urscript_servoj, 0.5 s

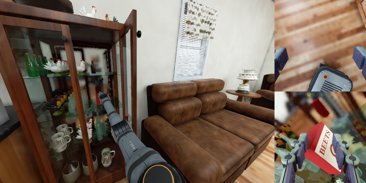R joints 69 43 33 -3 -23 -121, 704 -769 990, 72 -68 -10, -56 -49 -66, 43. L joints 32 127 134 113 -75 -116, 385 329 1002, 45 17 -87, 44 -89 6, 106. Torso joints 482. Camera 86 -89 1265, 33 -90 -27, -94 -35 0
servoj([1.2011, 0.7424, 0.5701, -0.0594, -0.4022, -2.1038]) # right
rq_move(151) # right
servoj([0.5585, 2.2176, 2.3404, 1.9796, -1.3014, -2.0250]) # left
rq_move(0) # left
set_torso([0.482])

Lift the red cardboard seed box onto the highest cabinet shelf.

servoj([1.3508, 0.7074, 0.3446, -0.2295, -0.2821, -2.1527]) # right
